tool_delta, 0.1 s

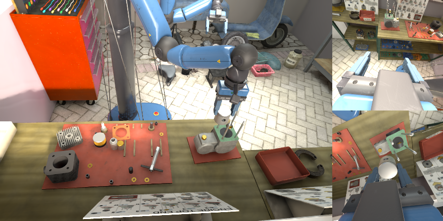R 258 516 503, 3 100 -3, 100 -3 -5, 52. L 330 496 1116, -3 54 -84, -100 0 4, 94. Base. Camera 803, 6 72 69, 100 -8 0

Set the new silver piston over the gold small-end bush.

R514533490502502487490 L500500500
